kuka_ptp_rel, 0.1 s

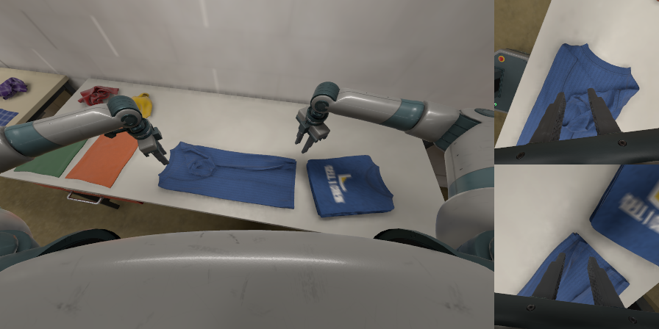R joints 66 46 -85 110 69 -85 -50, 541 -235 1002, 0 -1 -100, -91 -42 0, 40. L joints 57 62 -77 118 69 -82 -9, 484 347 1002, 0 0 -100, 91 42 0, 40. Torso joints 921. Base. Head 0 62. Camera 120 1 1627, 47 0 -88, 0 -100 0

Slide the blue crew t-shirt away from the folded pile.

R: PTP_REL {A1 0.00, A2 -0.15, A3 -0.23, A4 -0.23, A5 -0.05, A6 0.20, A7 -1.54}
L: PTP_REL {A1 -0.34, A2 -1.31, A3 -0.04, A4 0.87, A5 -0.78, A6 -0.77, A7 3.51}
